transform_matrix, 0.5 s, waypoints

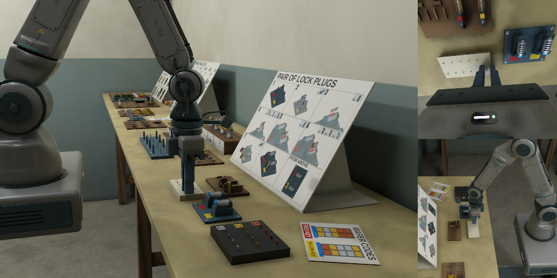R 399 -96 29, -1 -3 -100, 1 -100 3, 12. Camera 205 -948 331, 27 94 -22, 96 -27 0
matrix: 1.000 0.011 -0.008 0.399 0.011 -1.000 -0.028 -0.096 -0.008 0.028 -1.000 0.029; gripper: 0.012

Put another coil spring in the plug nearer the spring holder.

matrix: 1.000 0.010 -0.001 0.398 0.010 -1.000 0.009 -0.096 -0.001 -0.009 -1.000 0.027
